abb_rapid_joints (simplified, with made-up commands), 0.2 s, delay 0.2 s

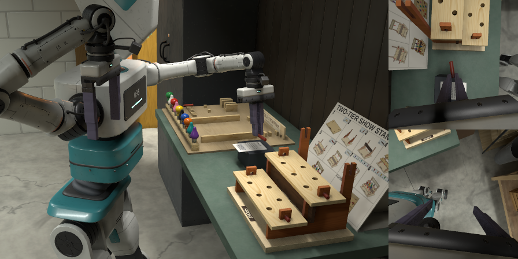R joints 27 119 29 122 149 -115 48, 179 -320 371, 0 0 -100, 0 -100 0, 128. L joints 89 50 -74 94 91 -94 -8, 522 243 166, 14 -14 -98, -79 -61 -2, 11. Torso joints 393. Base. Camera 626 -1301 786, -20 91 -37, 97 22 2
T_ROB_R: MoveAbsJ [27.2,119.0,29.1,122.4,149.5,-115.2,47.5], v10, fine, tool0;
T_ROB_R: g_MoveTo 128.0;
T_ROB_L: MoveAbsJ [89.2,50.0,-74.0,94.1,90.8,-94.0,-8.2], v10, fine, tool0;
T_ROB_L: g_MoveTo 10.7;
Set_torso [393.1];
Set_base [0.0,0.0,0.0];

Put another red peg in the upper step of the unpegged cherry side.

T_ROB_R: MoveAbsJ [26.8,120.0,29.7,121.0,150.1,-115.7,47.0], v30, fine, tool0;
T_ROB_L: MoveAbsJ [92.4,34.6,-77.2,75.6,90.8,-92.1,-20.5], v400, fine, tool0;
T_ROB_L: g_MoveTo 0.0;
Set_torso [386.1];
